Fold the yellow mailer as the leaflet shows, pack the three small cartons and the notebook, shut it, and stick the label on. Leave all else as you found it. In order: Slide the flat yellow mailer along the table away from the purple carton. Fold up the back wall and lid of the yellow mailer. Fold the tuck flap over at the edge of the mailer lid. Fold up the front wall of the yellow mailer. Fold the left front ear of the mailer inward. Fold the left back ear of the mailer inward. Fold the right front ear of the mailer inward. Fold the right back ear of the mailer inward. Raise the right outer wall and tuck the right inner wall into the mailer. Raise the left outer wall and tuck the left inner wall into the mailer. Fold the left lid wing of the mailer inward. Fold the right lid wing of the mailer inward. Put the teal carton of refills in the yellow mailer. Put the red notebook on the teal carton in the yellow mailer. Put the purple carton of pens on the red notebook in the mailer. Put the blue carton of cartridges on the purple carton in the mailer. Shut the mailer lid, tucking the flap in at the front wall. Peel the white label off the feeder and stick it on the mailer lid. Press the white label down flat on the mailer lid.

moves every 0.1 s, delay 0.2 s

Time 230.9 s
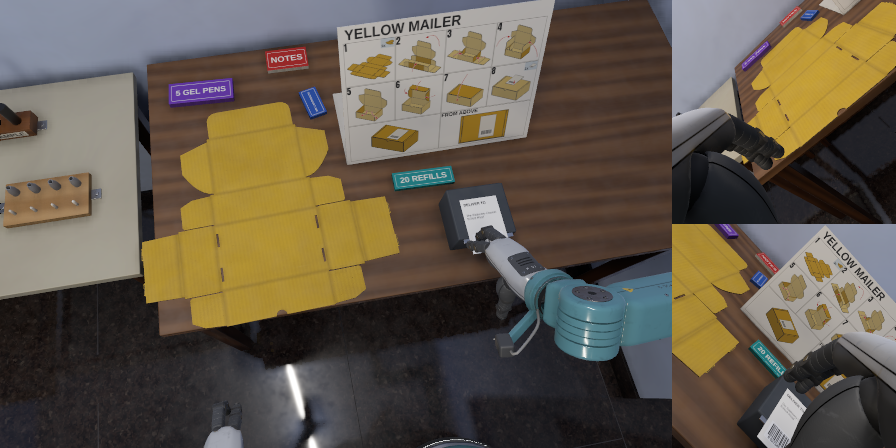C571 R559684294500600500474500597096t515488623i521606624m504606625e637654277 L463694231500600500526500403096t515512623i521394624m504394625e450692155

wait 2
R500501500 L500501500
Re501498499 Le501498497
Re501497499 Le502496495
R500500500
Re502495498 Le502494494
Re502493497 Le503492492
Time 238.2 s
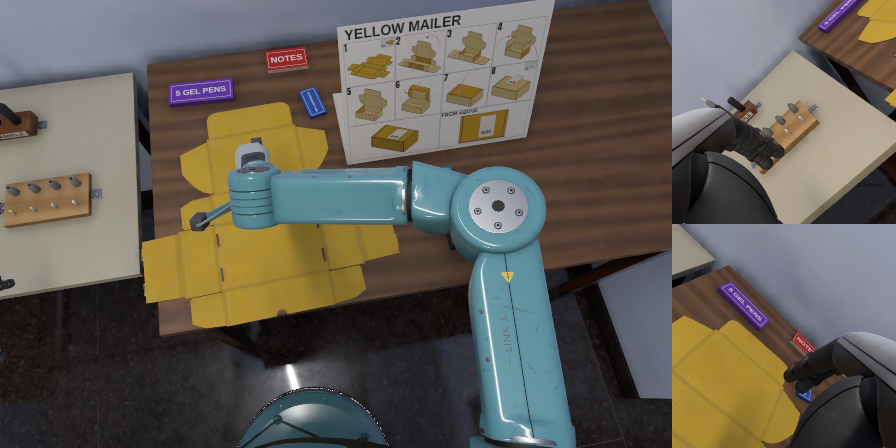C571 R466684333500600500484500599096t515488623i521606624m504606625e541621294 L364694279500600500516500401096t515512623i521394624m504394625e348631187

hold
hold
R510509502499500502500 L509509495504500498500
R520519504498500504500 L520518491509500496500
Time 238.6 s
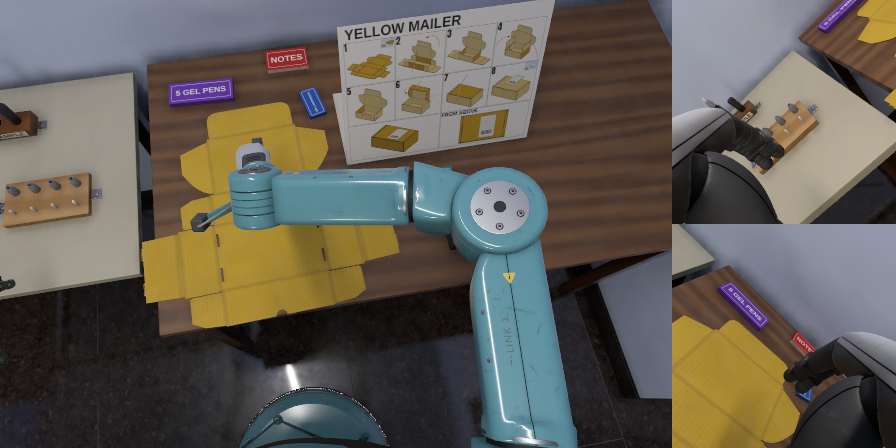C571 R466684333500600500484500599096t515488623i521606624m504606625e541621294 L364694279500600500516500401096t515512623i521394624m504394625e348631186

R529528505497500506500 L530526490513500493500
R534532506497499507500 L535529493515500491500
R537535507496499507500e538518493 L538530501513500490500e512535489
R537535508496500507500e535517491 L540527510511500489500
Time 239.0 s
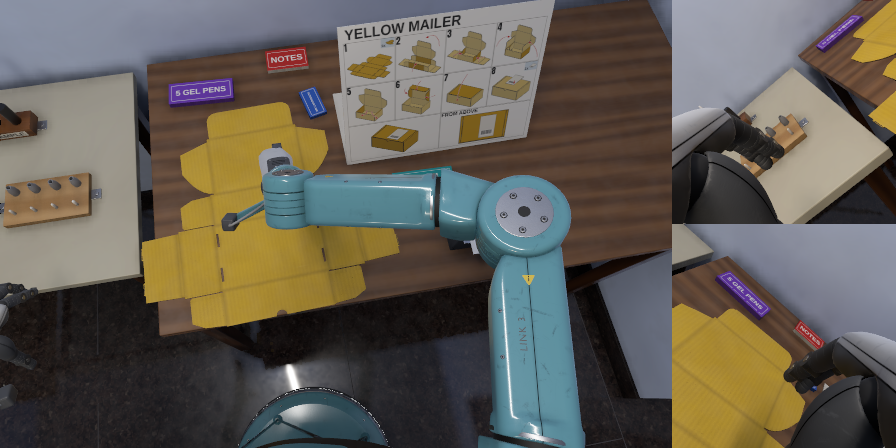C571 R475693334494600497483502599096t515488623i521606624m504606625e549625294 L373702276507599514517512402096t515512623i521394624m504394625e350637181

R537535508496500507500e533518489 L538524521507500490500
R537536508497499507500e531518488 L536521529503501491500
R537536508497499507500 L533517537499501492500
R536535507496500507500 L531514541496500493500
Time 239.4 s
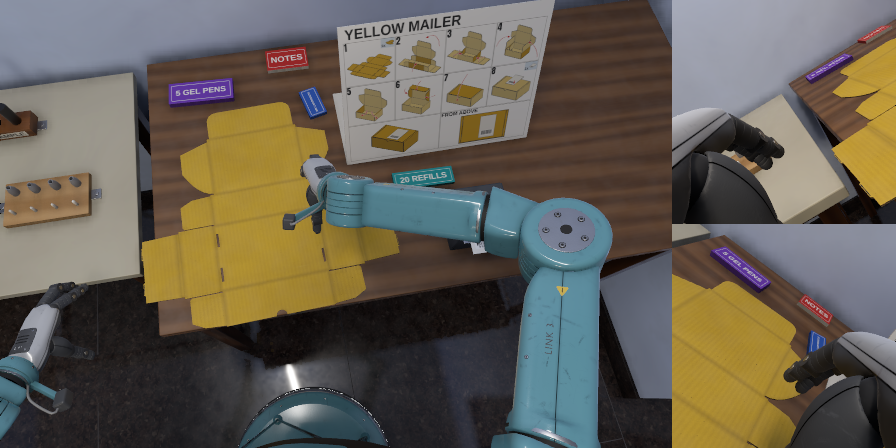C571 R492709337483598491482506598096t515488623i521606624m504606625e567635289 L392714284523594527520522405096t515512623i521394624m504394625e357660182

R533531507497500507500 L529511544493500494500
R528528506497500506500 L527510544492501496500
R519525504498500504500 L526510545490501497500
R511523502499500502500 L526510545489501498500
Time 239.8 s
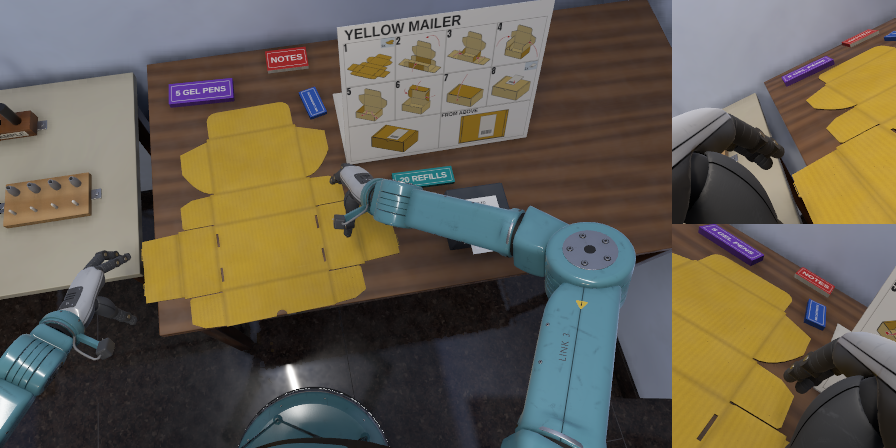C571 R504721339474596487481508598096t515488623i521606624m504606625e574640285 L403719299530593519521513403096t515512623i521394624m504394625e363672196

R504523501e494510500 L525510542489501499500
R501522500e491510501 L523510537490501500500
R500514500 L517513527493500501500
L511517517496500501500
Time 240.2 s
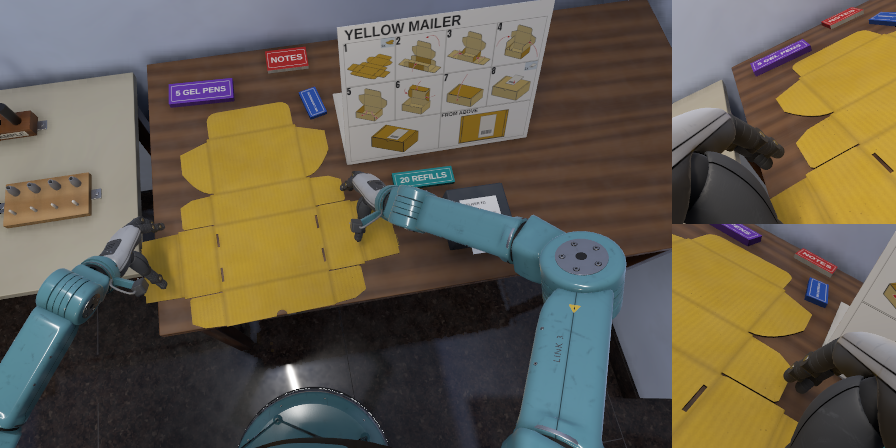C571 R508732340471595486480509598096t515488623i521606624m504606625e573645283 L415724318533595502519495402096t515512623i521394624m504394625e377679225

R499500500 L505521508498500500500
L501521503
L500515500
hold
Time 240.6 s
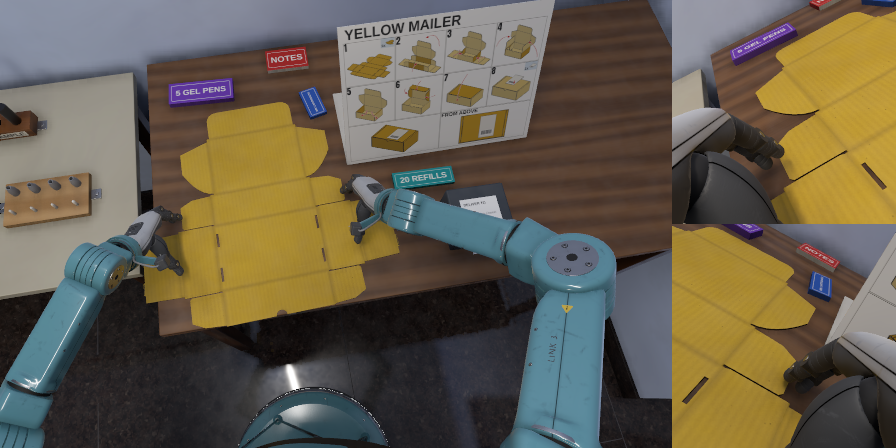C571 R508734340471595486480509598096t515488623i521606624m504606625e573646283 L419731322532595498519491402096t515512623i521394624m504394625e383680231

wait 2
L500500500
R500501500 L500501500
R500502500 L500502500
R500502500 L500502500
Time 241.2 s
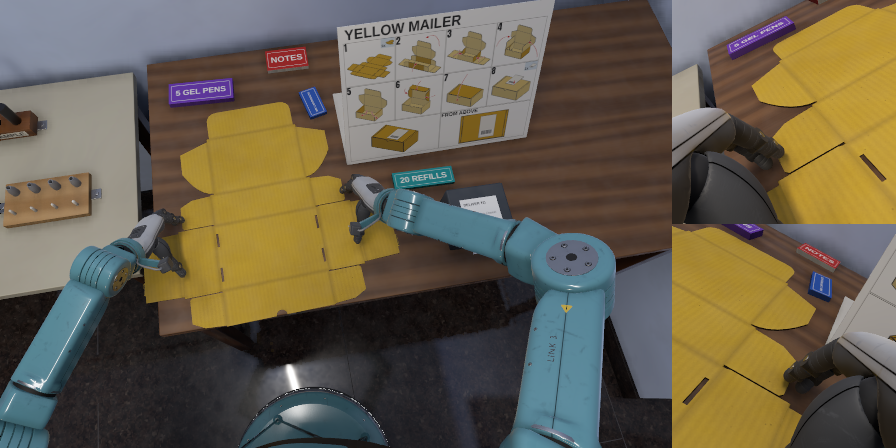C571 R508734340472595486480509598096t515488623i521606624m504606625e573646283 L418734322532595498519491402096t515512623i521394624m504394625e384681230

R500502500 L500502500
L500502500
L500502500
R500501500 L500502500
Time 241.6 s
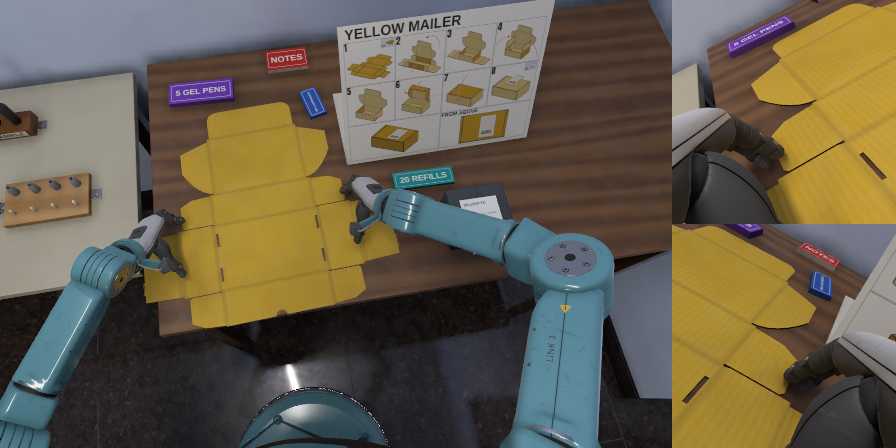C571 R508734340472595486481509598096t515488623i521606624m504606625e572647283 L418734322532595498519491402096t515512623i521394624m504394625e384681230

L500502500
hold
hold
R500501500
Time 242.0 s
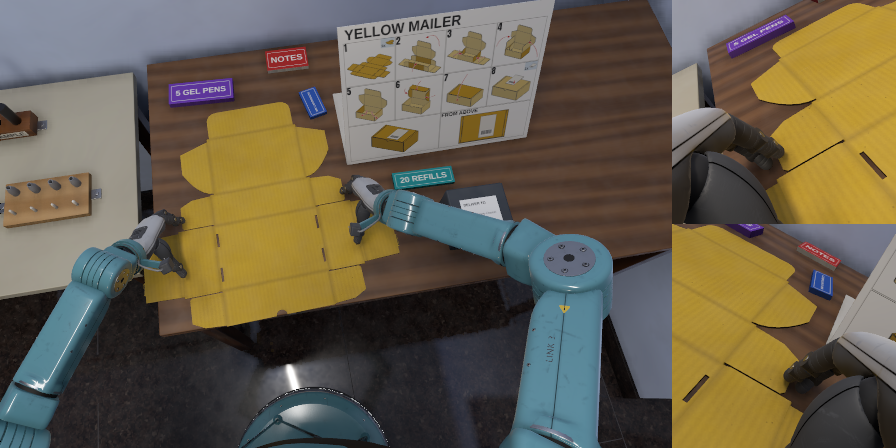C571 R508735340471595486480509598096t515488623i521606624m504606625e572647283 L418735322532595499519492402096t515512623i521394624m504394625e384681230

Lm500499500
R500502500 L500502500
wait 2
L500502500499500500500
hold
Lm499498500
hold
R500501498 L501502498
R499502489 L505502493
R497502479499500500500 L509502487498500500500
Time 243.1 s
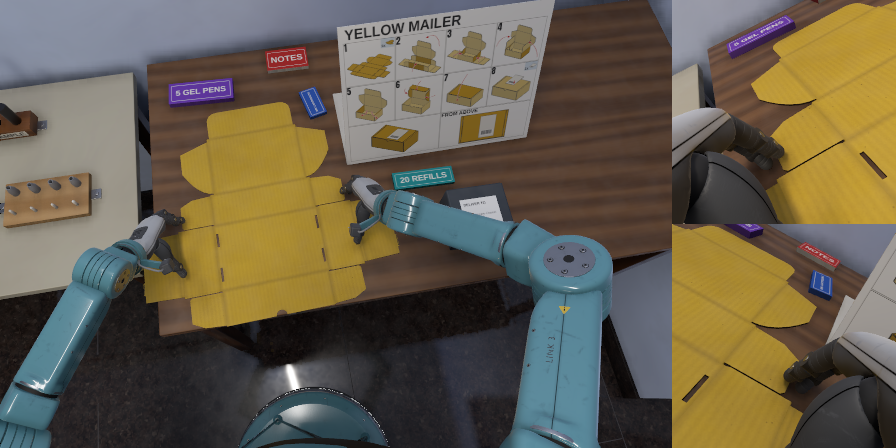C571 R508735340471595486481508598096t515488623i521606624m504606625e572647283 L419735322532595499520492402096t515512623i521394624m504394625e384681230

R499502472 L510502480
R501501469499501500500 L506502475498501500500m500503501
R502501468 L503502471
R503501468499501500500m499497501 L503502469499501499500m500505501
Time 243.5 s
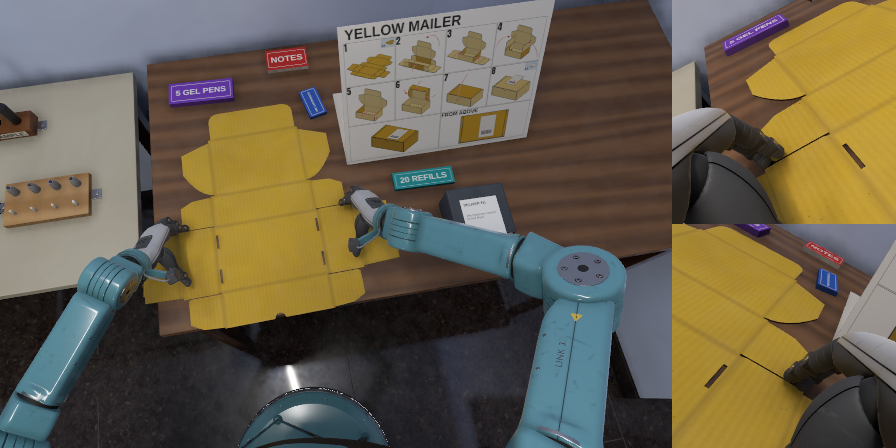C571 R507735332471595487481508598096t515488623i521606624m504609625e577649280 L421735316532595498520492402096t515512623i521394624m504390624e384683227

R503502468m499496501 L503502468499502499500m500505501
R503502468499501500500e513503489 L503502469m500505501
R503502469m500495501 L502502471m500505501
R503502473498501500500 L502502474499501500500
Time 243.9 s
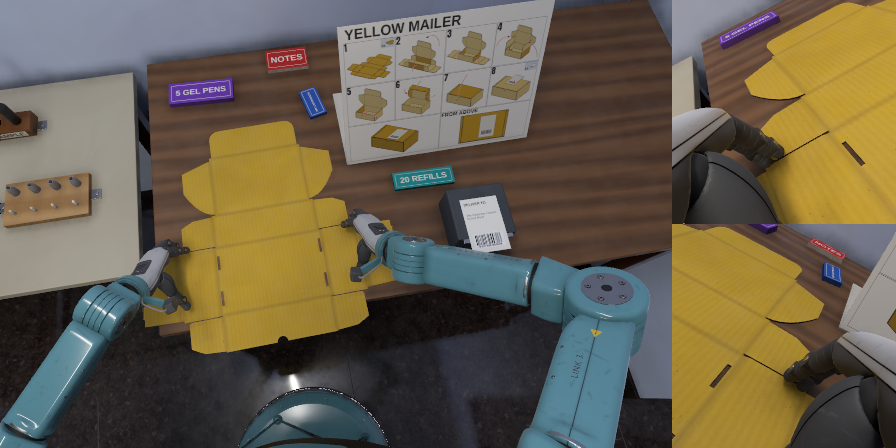C571 R508735319471595487482508598096t515488623i521606624m504609625e584652274 L422735304532595498518492402096t515512623i521394624m504392625e379684217

R502501483m500495501 L501502483
hold
R500502499499500500500 L500502498m499503501
Rm499497501
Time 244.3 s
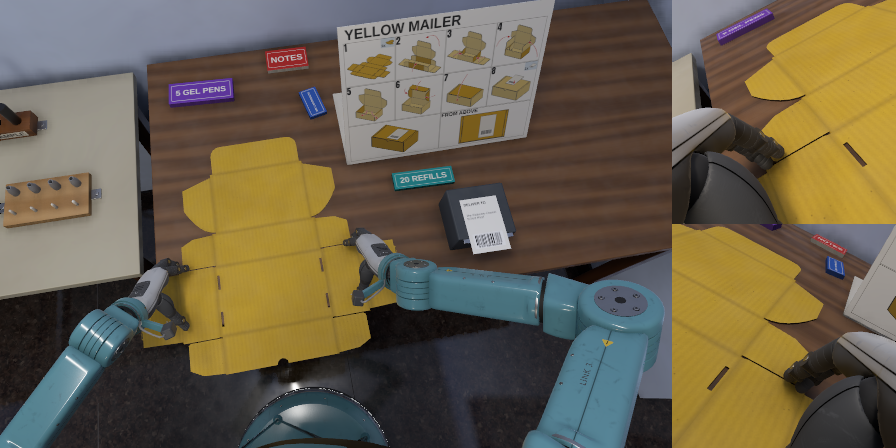C571 R509735310471595487483508598096t515488623i521606624m504606625e588653270 L423735296532595498517492402096t515512623i521394624m505394625e376683209

hold
R499497500t500505501i500495501m500499500 L498497499t500495501i500505501m500507500
R499489501t500511501i500489501m500499500 L495487500t500489501i500511501m500512500
R498484500501497499500t500512501i500488501m500501500 L492481504499499497500t500488501i500512501m500511500
R495486496504494497500t500513500i500489500m500501500 L490483509499498491500t500487500i500512500m500511500
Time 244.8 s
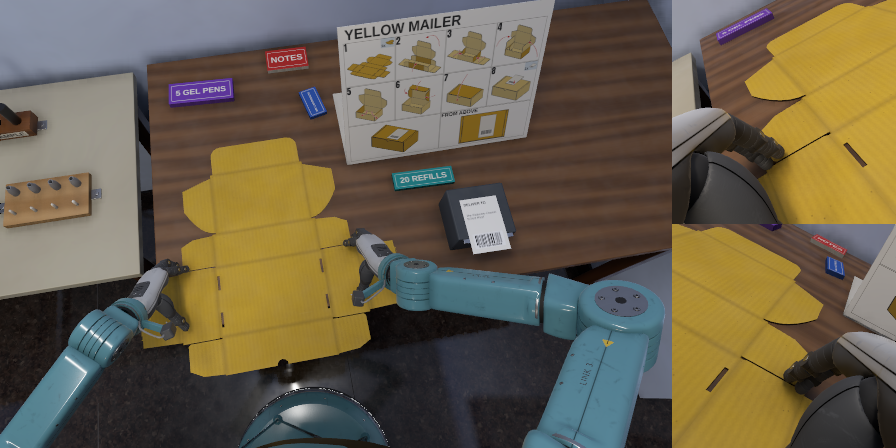C571 R509734310471595487483509598096t515489623i521604625m504605626e588653270 L423735296532595497516491402096t515511623i521396625m504396626e376683209

R492491491507490496500t500503500i500499500m500497500 L490490513499497486500t500488500i500511500m500512500
R490496487508487495500t500516500i500491500m500490500 L491496515499496483500t500499500i500499500m500500499
R490499485509485494500t500504500i500497500m500496500 L492499515499496482500t500488500i500506500m500504499
R490500485510485493500i500497500m500494500 L492500515499496482500t500498500i500502500m500503500
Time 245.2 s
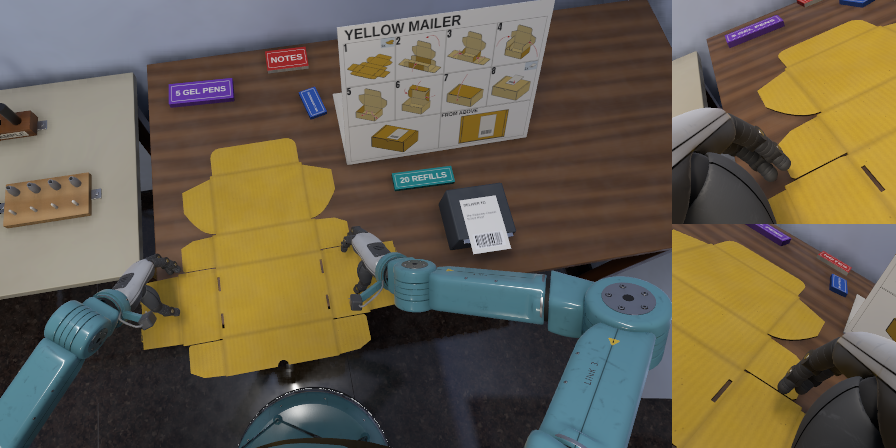C571 R507729309475596490476504597079t515504624i521591626m504604625e589651271 L419728299542591496518488402068t515495624i521412626m504412626e372680210

R490499485510485494500i500500499m500491500e495502503 L492501516499495482500t500496500
R490499484510485494500i500499500m500489500e495501504 L493501516499495482500t500497500i500502500m500501500
R490499484510485494500t500511500i500493500m500498500 L493501516499495482500t501482498i500511499m500505499
R490500484510485494500t501524497i500484499m500497500 L493501515499496482500t499500500i500501500m500502500
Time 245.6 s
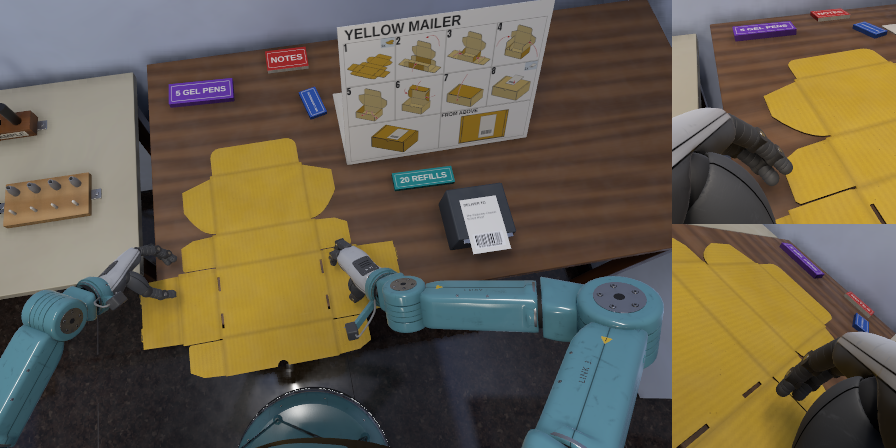C571 R503729303486599499456495589068t515508624i521587625m504595626e587652271 L417727305564577498520481404059t515489625i521415626m504415625e372679213

R490500484510485494500t500497500i500502500m500497500 L493501515500496481500t500505500i500499500
R490500484510485494500 L493501515500495482500
R490500485510485494500 L494502515499495482500t500504500
R490500484509485493500i500503500 L494502515499495482500
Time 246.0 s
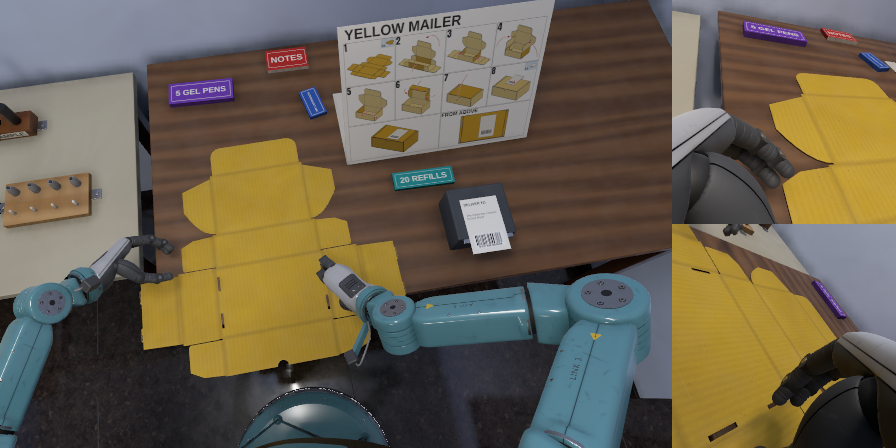C571 R499728297493599511437487576046t516522624i521577625m504588626e585654272 L415727312582557501519474405051t515485624i521419626m504418625e376681217

R490500484509485493500 L494501516499495482500
R491500485510485494500e490502505 L494502515499496482500
R491500484510485494500e490502506 L494502514499496483500
R491500485510485494500e489503505 L495502513499496484500
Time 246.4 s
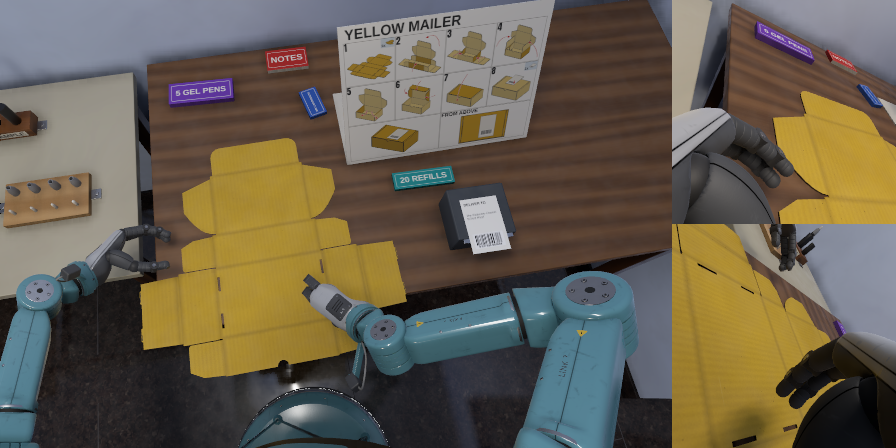C571 R495728291499597524420485559064t515508625i521586626m504587626e582655274 L413727319594534507518468407056t515488624i521418626m504418625e383684224

R490500484510485494500e489504505 L497502510499497489500
R490500484510485494500e489503505 L499500505500498495500
R491500484510485494500e488503505
R491500484510486494500 L500501499499500500500
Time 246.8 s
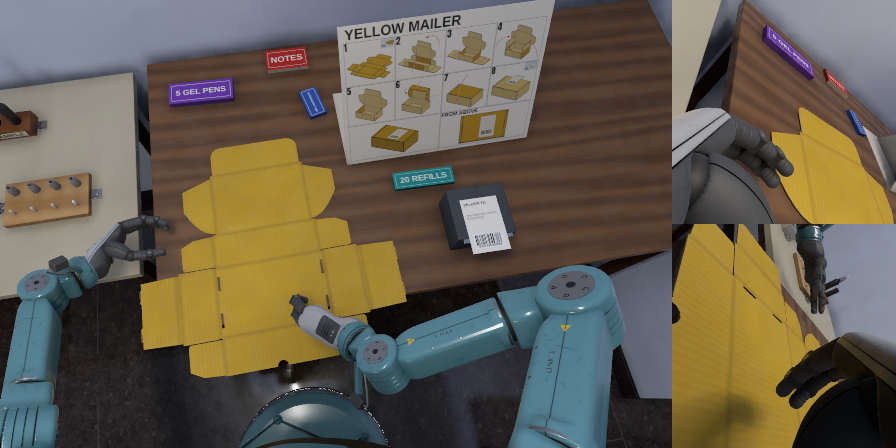C571 R491728285501592538408485538064t515507625i521586626m504587626e578657276 L411726324599512511515463408056t515488624i521418626m504418625e389681236

R491501485509486494500
R491502484509485494500 L500500500500500500500
R489507486508487494500 L499500500
R485516489506491496500
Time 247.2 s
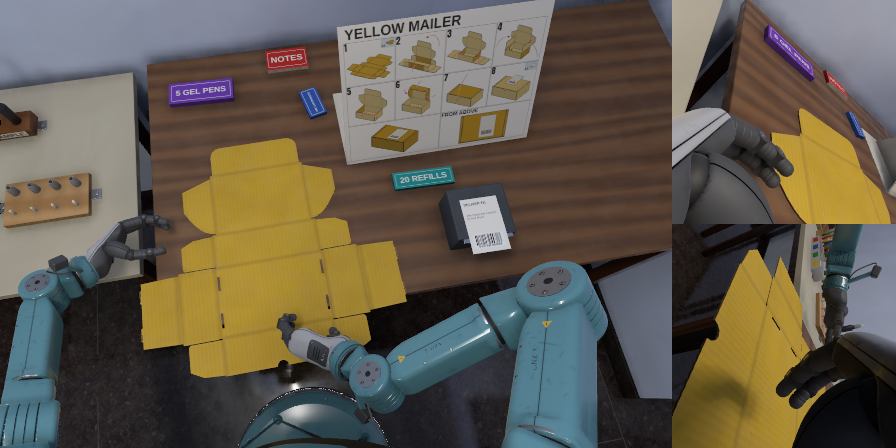C571 R487728279500586551402490516064t515507625i521586626m504587626e573658278 L411726324599511512515462409056t515488624i521418626m504418625e390681236

R484522492503495498500e478515500
R488521495
R494518498 L508502501
R498517500500500500500 L520506504
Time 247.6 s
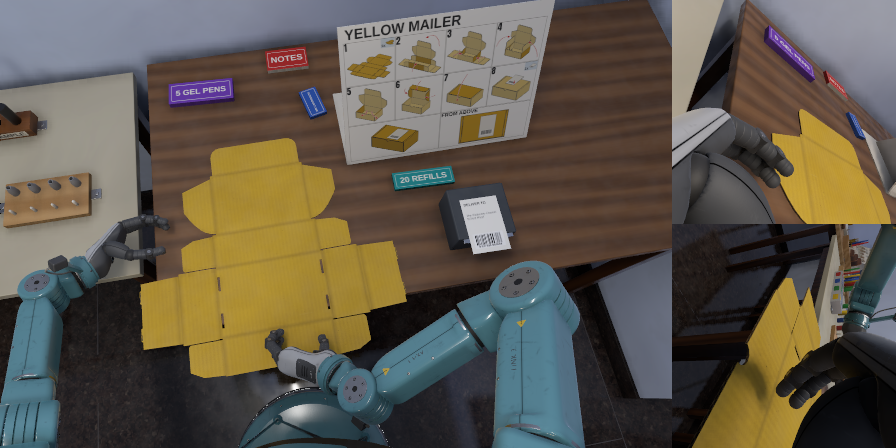C571 R481733274497581558400496501064t515507625i521586626m504587626e565663279 L411726324599511512515462409056t515488624i521418626m504418625e390681236

R500513500 L534507506
R500507500 L544505509
L545502509
L538501507
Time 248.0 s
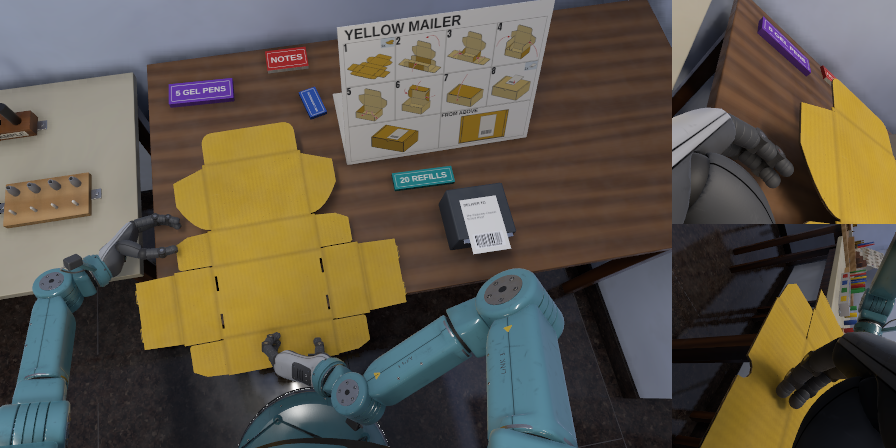C571 R480740274497581559400496501064t515507625i521586626m504587626e562667277 L418728326599511512515462409056t515488624i521418626m504418625e393683236

L525501504
L511501502
hold
Ri501501500
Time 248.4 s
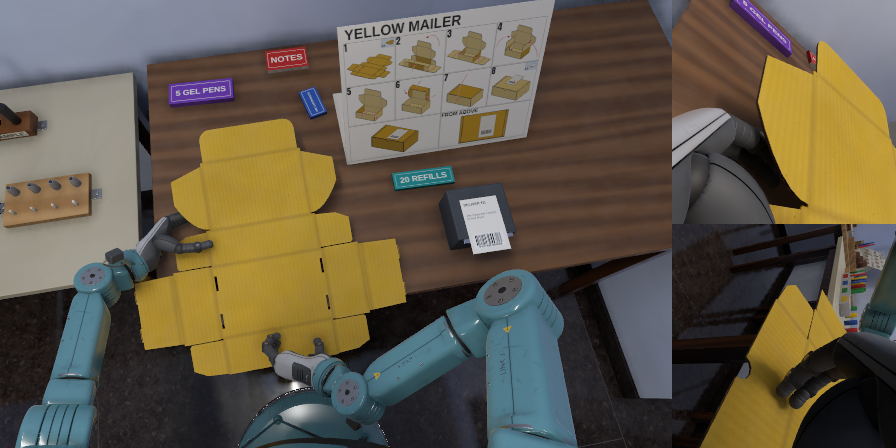C571 R480740274497581559400496500064t515507625i521586626m504587626e562667277 L434729328599511512515462409056t515488624i521418626m504418625e400686235

hold
R500499500
R500493501
R499486502501500500500
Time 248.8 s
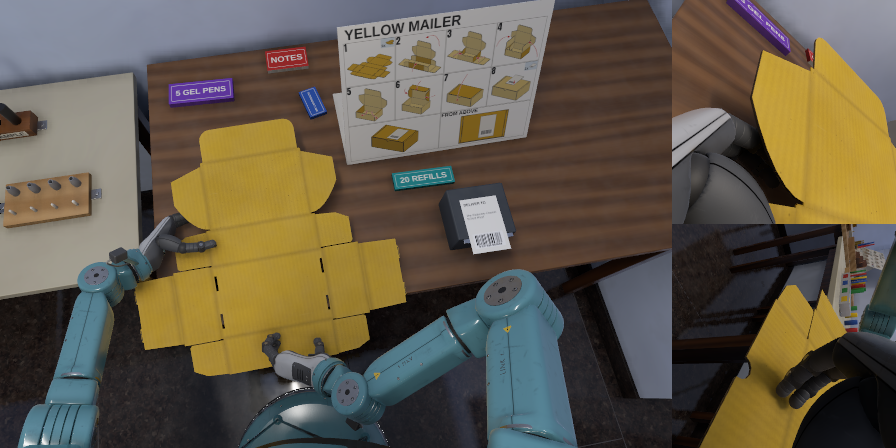C571 R480740274497581559400496501065t515507625i521586626m504587626e562667277 L435729329599511512515462409056t515488624i521418626m504418625e400686235

R498485506503500500500e499492506
R498488510506500500500e497494505
R496492518510501500500e496498503
R495494526514501501500e495501501
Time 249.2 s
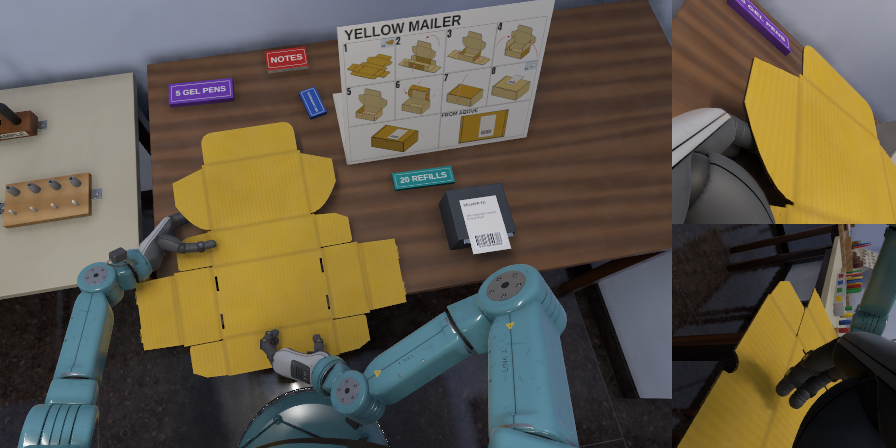C571 R479735276497579561400496500065t515507625i522587626m504587626e563665278 L435729329599511512515462409056t515488624i521418626m504418625e400686235

R494495531517501501500e493502501
R494494531517501501500i500499500e493502501
R494495527515501501500e493503500
R495498523512500501500e494503500
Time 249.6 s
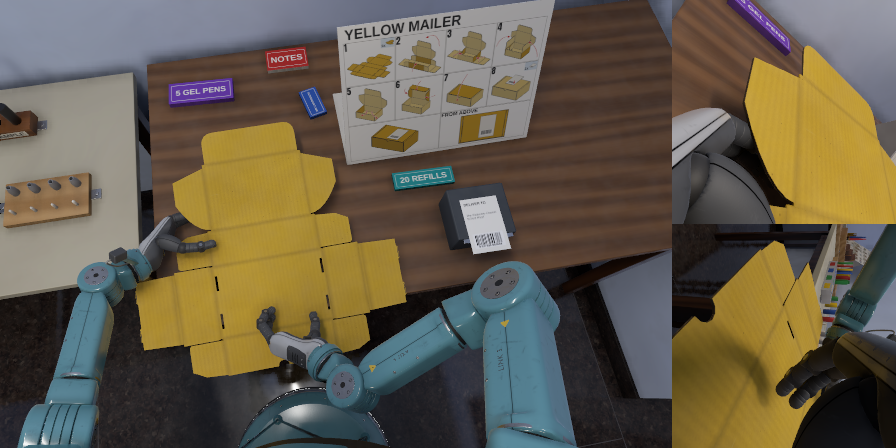C571 R477732289497563578400495501065t515507625i522587626m504587626e560665279 L435729329599511512515462409056t515488624i521418626m504418625e400686235

R496503518507500500500e495502500
R497508514504500500500e495503499
R498511509e496504498 Li500499499
R499513504e496505497
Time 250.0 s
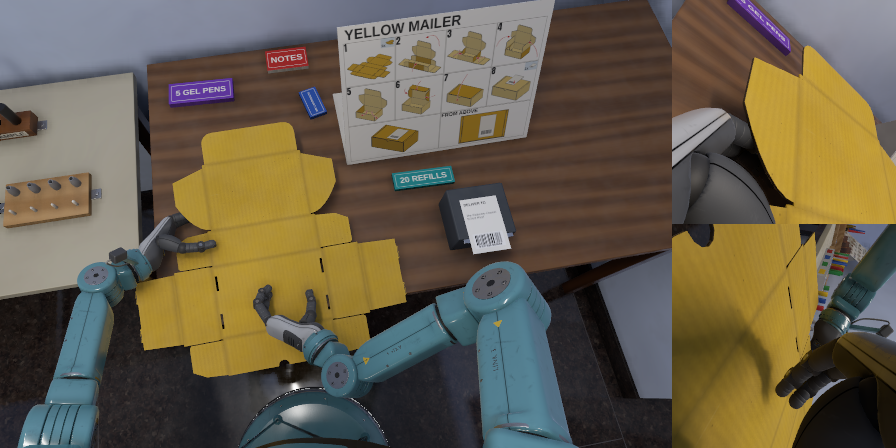C571 R476732297497554584400494501065t515507625i522586626m504587626e558666279 L435729329599511512515462409056t515488624i521418626m504418625e400686235

R500514501e496506496
R501515500i500501500e496507496
R502513500
L500499501i501501501
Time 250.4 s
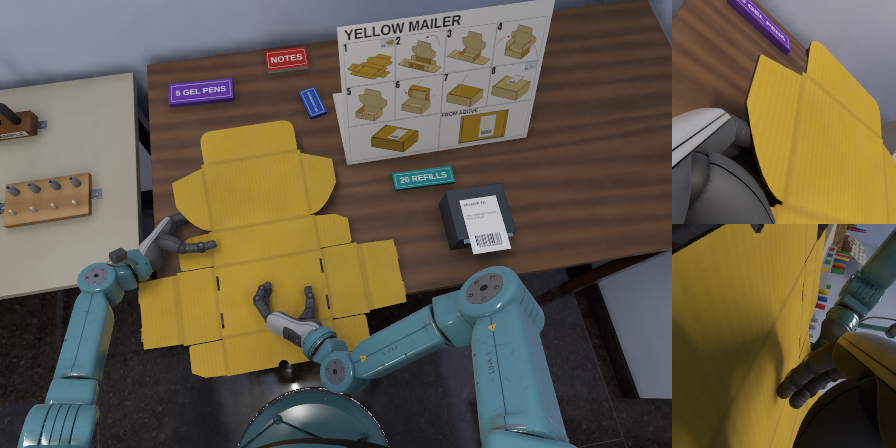C571 R475736298497552585400493500064t514507624i520585625m504587626e556668278 L435729328599511512515462409057t515489624i521416625m504418625e400686236

Rt504500500 Li501502501
Rt505500500i503502500
R501505500t506500500
R501507500 Li501502500
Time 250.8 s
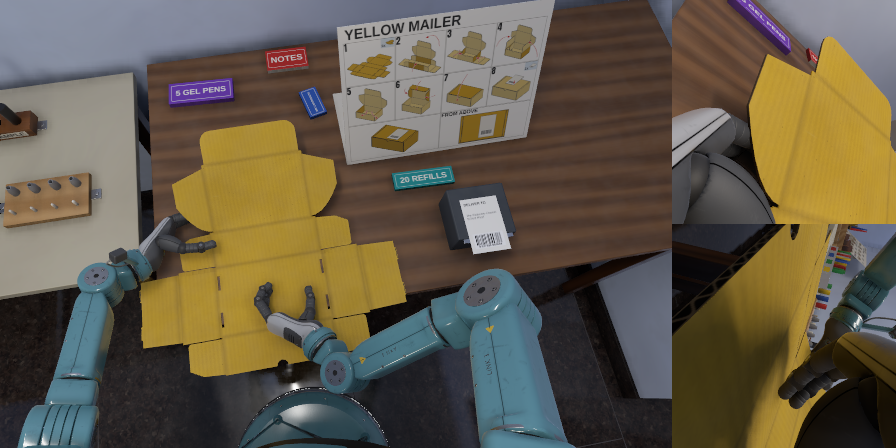C571 R475737298497552585400493501064t512507624i518586625m504587626e556669278 L435729328599511512515462409056t515489624i521417625m504418625e400686235

R501511500t507500500i504502500
R501513500 Li502503500
Rt509501501
Rt510501501i506503501
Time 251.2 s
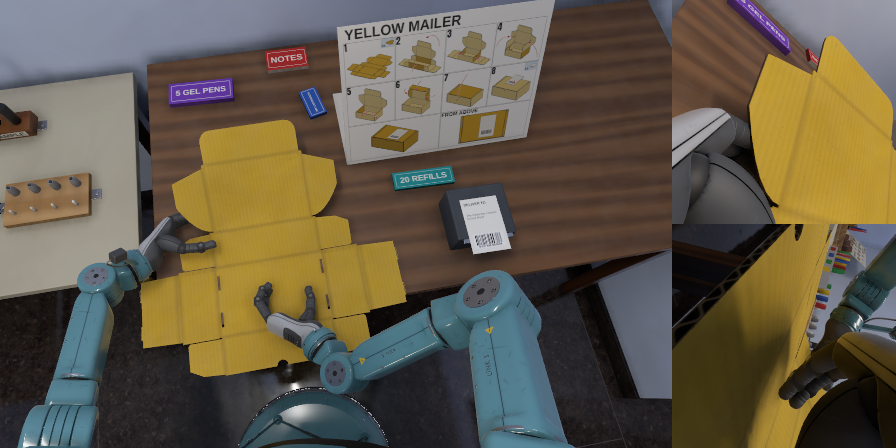C571 R475738298497551586400493500065t511507624i518585625m504587626e556669277 L435729328599511512515462409056t515489624i521417625m504418625e400686235

Rt512501501
Rt513502501i507504501
Rt514502501i508504501 L500500501501501501500i500502500
Rt515502501 L499499497505504504500
Ri509505501 L499498494509508507500
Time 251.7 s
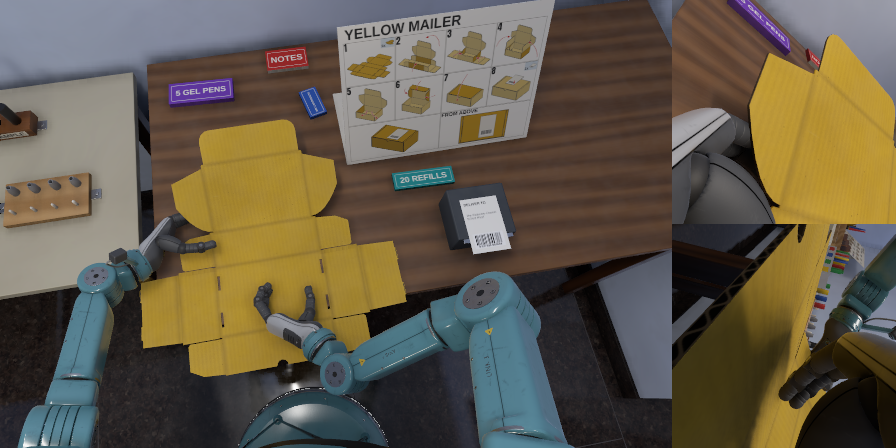C571 R475738298497551586400492500065t510506624i518585625m504587626e555670277 L435729328599511512515462409056t515489624i522418625m504418625e400686235

Rt516503501 L500497491511511509500i500503500
Ri509505500 L500495490512511510500e490498496
Rt516503500i510506500 L501489486512509510500
Rt511501500i507503500 L503483483511506510500
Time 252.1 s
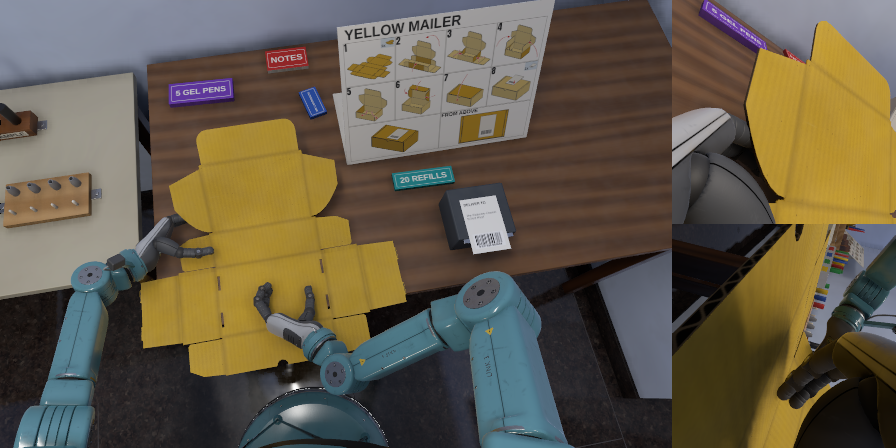C571 R475737298496550586400492500064t512506624i519584626m504587626e556669277 L434728325598520503508476403057t515489624i522417625m504418625e399686236

Rt505505500i503499500m500498499 L505481479510503509500i499505500
Rt504510500i501495500m500496499 L506482476509501508500
Rt504510500i502496500m500497500 L508487473507501507500
Rt505507500i503498500m500499500 L509492471506500507500
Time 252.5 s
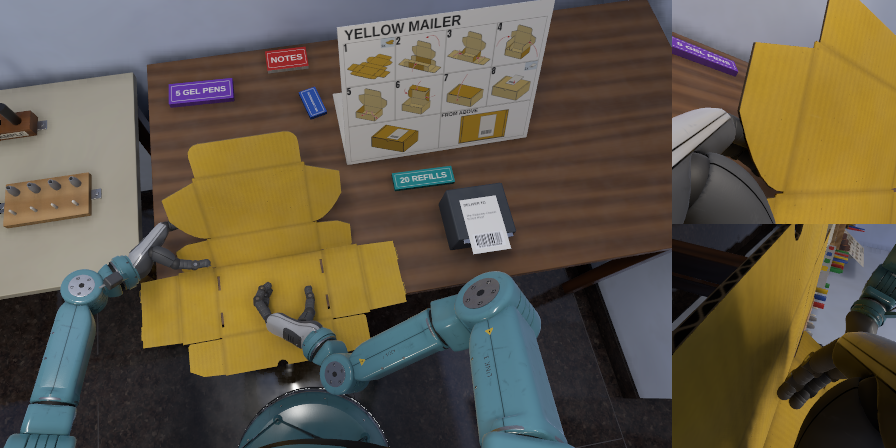C571 R475737298497551586400492501064t511506624i518584625m504585625e555669277 L435721317594533500503492400056t515489624i521417625m504418625e392688226

Rt506504500m500501500 L509500471507499506500
Rt506502501i504500501 L509507471507497505500
Rt506501501m500501500 L509513474508496504500i500505499
Rt506500501i505500501 L508517476508495502500
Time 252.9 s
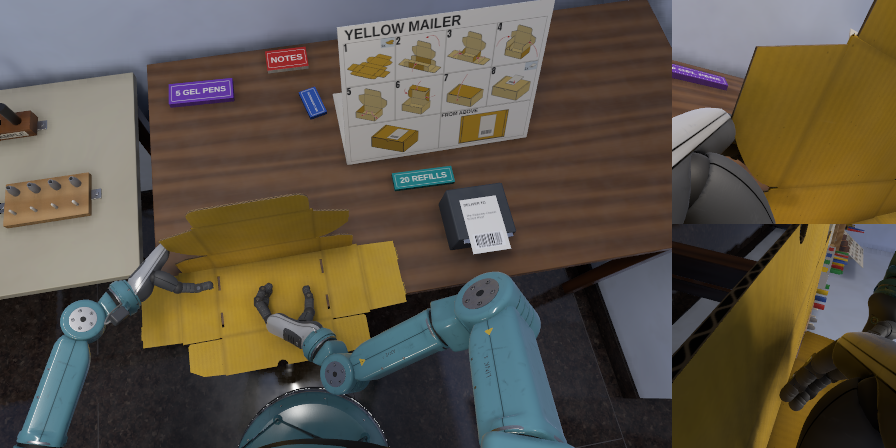C571 R475738298496551586400492500059t509510624i516584624m504584625e555670277 L438719306591542506505503400056t515489624i521417626m504417625e387690210

Ri505501500 L507519480509495500500
Rt507499500m500501500 L506520482509495499500i500501500
L505521484508496497500m499502500
Ri505501501 L503521486507497496500i500499501
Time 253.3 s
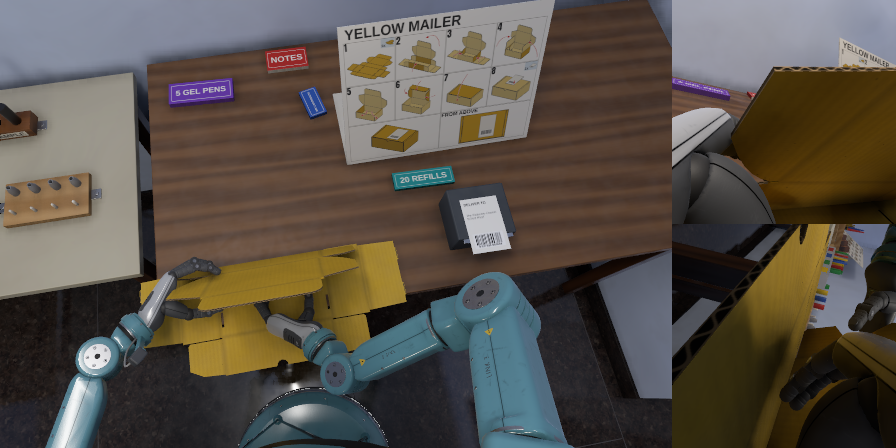C571 R475738298496551586400492500060t509510624i516584625m504585625e555670277 L441724297589542518512516402055t515489624i521421625m505416625e393693197

Rt506498501 L502521492504498497500i500497501m499503500
L501521496m499505500
L500517498i500498500
L501513499m497510500
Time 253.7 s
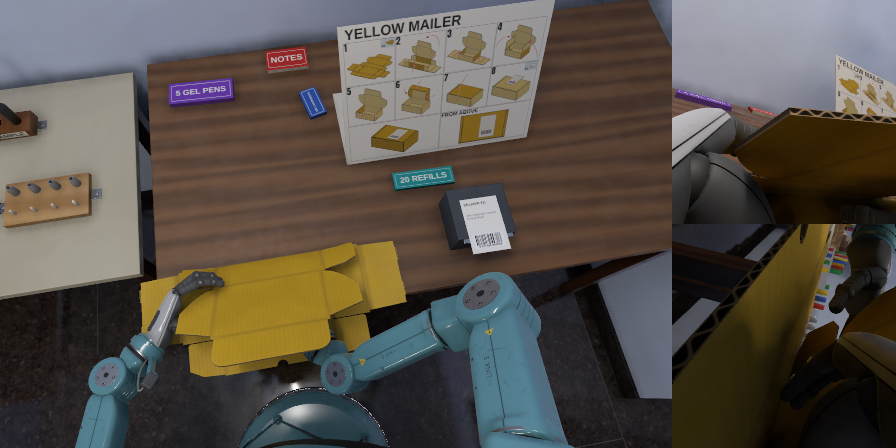C571 R475738298496551586400492500060t509510624i516584625m504585625e555670277 L442730292590536525516526405058t515489624i521419626m506412625e404697191

L501512499m495512500
Lm495513500
Lm495514499
L500507502495501501500m495515499
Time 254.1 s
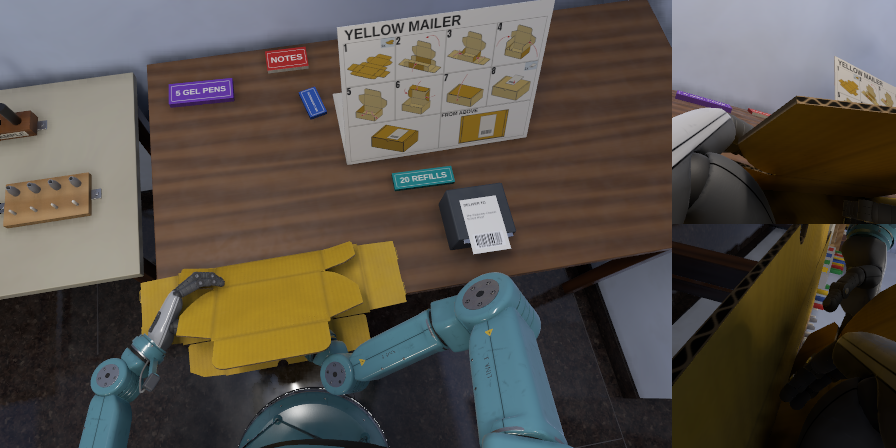C571 R475738298496551586400492500060t509510624i516584625m504585625e555670277 L442731292590536526517527405060t515489624i521417626m507411625e406697192

L498499507492502502500m494516499
L496492513489503503500m496516499e468492510
L494488516488503503500m497514498e462489516
L492488520488504502500m498510498e465488524
